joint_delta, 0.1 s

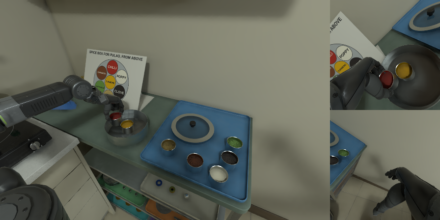R joints 106 58 -71 127 -101 96 -114, 404 -206 233, 0 0 -100, 100 0 0, 96, tips 15 -12 123, 21 106 124, 4 106 125, -13 107 122, -28 104 102. L joints 84 100 -85 103 87 -50 6, 392 545 67, 0 0 -100, -100 -3 0, 35, tips 15 -10 124, 15 -76 125, 6 -45 63, -10 -43 56, -22 -41 51. Torso joints 292. Base. Camera 84 51 498, 65 46 -60, 56 -83 -2

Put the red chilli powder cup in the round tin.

Rt500500500 L481498479500490540505485t500488499i501511498m500500500r500500500l501500500 B500500500
